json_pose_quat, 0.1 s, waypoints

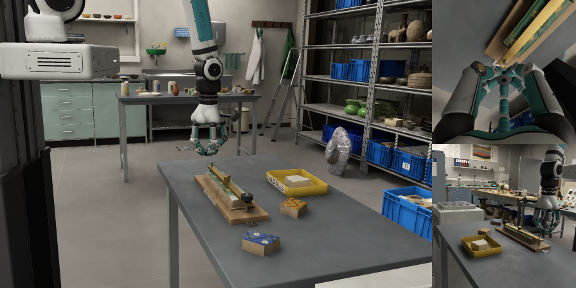R 434 187 99, 0 0 -100, -100 0 0, 24, tips 0 -19 145, 18 -6 145, 12 17 145, -11 16 145, -18 -6 145. Base. Camera 406 -988 397, 4 97 -23, 100 -4 2
{"arm": {"position": [0.434, 0.187, 0.099], "rotation": [0.000, 0.708, -0.707, -0.001], "gripper": 0.024, "thumb": [0.000, -0.019, 0.145], "index": [0.018, -0.006, 0.145], "middle": [0.012, 0.017, 0.145], "ring": [-0.011, 0.016, 0.145], "little": [-0.018, -0.006, 0.145]}, "base": [0.000, 0.000, 0.000]}

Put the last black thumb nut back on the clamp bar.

{"arm": {"position": [0.446, 0.176, 0.087], "rotation": [0.005, 0.769, -0.639, 0.001], "gripper": 0.009, "thumb": [0.000, -0.009, 0.140], "index": [0.002, -0.001, 0.136], "middle": [0.003, 0.003, 0.137], "ring": [-0.002, 0.003, 0.137], "little": [-0.003, 0.001, 0.137]}, "base": [0.001, 0.000, 0.001]}
